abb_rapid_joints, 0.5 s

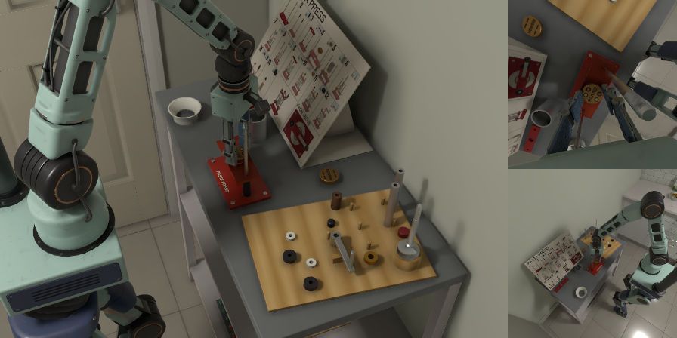R joints -25 21 -3 121 1 37 71, 405 150 102, 1 0 -100, -77 -64 -1, 44. Torso joints 400. Base. Camera 82 -848 1089, 24 66 -71, 94 -35 -1
MoveAbsJ [-24.6,21.0,-3.0,121.3,1.4,37.3,71.0], vmax, fine, tool0;
g_MoveTo 44.1;
Set_torso [399.6];
Set_base [0.0,0.0,0.0];

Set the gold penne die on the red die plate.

MoveAbsJ [-24.5,21.6,-2.9,121.6,1.5,36.4,70.9], vmax, fine, tool0;
g_MoveTo 33.9;
Set_base [-0.1,-0.1,0.0];
